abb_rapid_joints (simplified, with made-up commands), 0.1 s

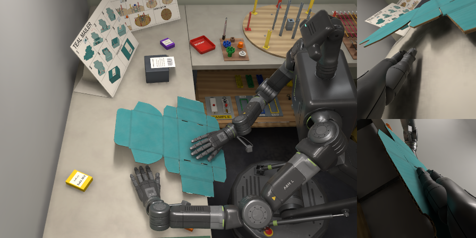R joints 24 18 -60 110 -36 -32 34, 453 91 709, 71 26 -66, 37 66 66, 29, tips 54 104 74, 27 143 97, 4 153 102, -17 145 97, -40 123 85. L joints 61 39 -36 49 108 -70 -86, 640 300 723, 23 -31 -92, -33 87 -37, 27, tips 55 -104 74, 27 -143 97, 4 -148 108, -17 -145 97, -40 -121 88. Torso joints 174. Base. Camera 494 964 1922, 4 -66 -75, -100 -9 2
T_ROB_R: MoveAbsJ [23.7,17.7,-60.2,109.9,-35.9,-31.7,34.1], v10, fine, tool0;
T_ROB_R: g_MoveTo 28.6;
T_ROB_R: Set_thumb [54.4,104.5,73.9];
T_ROB_R: Set_index [26.8,143.1,97.0];
T_ROB_R: Set_middle [4.4,153.0,102.2];
T_ROB_R: Set_ring [-17.3,144.6,97.3];
T_ROB_R: Set_little [-40.1,122.7,85.3];
T_ROB_L: MoveAbsJ [61.0,38.7,-36.3,48.6,108.4,-69.9,-86.2], v10, fine, tool0;
T_ROB_L: g_MoveTo 26.9;
T_ROB_L: Set_thumb [55.2,-103.9,74.4];
T_ROB_L: Set_index [26.8,-143.4,96.8];
T_ROB_L: Set_middle [4.5,-148.3,108.1];
T_ROB_L: Set_ring [-17.4,-144.6,97.2];
T_ROB_L: Set_little [-39.6,-121.1,87.7];
Set_torso [173.8];
Set_base [0.0,0.0,0.0];

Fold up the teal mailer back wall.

T_ROB_R: MoveAbsJ [23.8,17.7,-60.2,109.7,-35.9,-31.7,33.9], v20, fine, tool0;
T_ROB_R: g_MoveTo 29.5;
T_ROB_R: Set_thumb [56.3,103.5,75.0];
T_ROB_R: Set_index [26.8,143.4,96.5];
T_ROB_R: Set_middle [5.0,152.6,102.6];
T_ROB_R: Set_ring [-17.2,144.8,97.0];
T_ROB_R: Set_little [-39.9,122.3,85.8];
T_ROB_L: MoveAbsJ [61.6,35.9,-39.5,51.4,108.2,-66.5,-83.5], v300, fine, tool0;
T_ROB_L: g_MoveTo 27.8;
T_ROB_L: Set_index [26.9,-143.5,97.1];
T_ROB_L: Set_middle [4.5,-153.3,102.1];
T_ROB_L: Set_ring [-17.4,-144.3,97.9];
T_ROB_L: Set_little [-39.8,-122.3,85.8];
